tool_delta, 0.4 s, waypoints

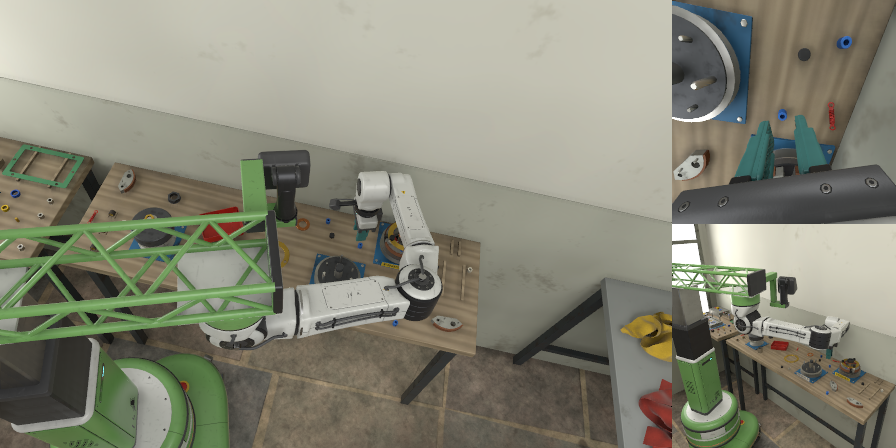R 191 1231 761, 0 100 0, -15 0 99, 26. Base. Camera 1313, 8 84 54, 100 -10 0

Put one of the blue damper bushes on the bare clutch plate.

R490495527500500500500 B500500500
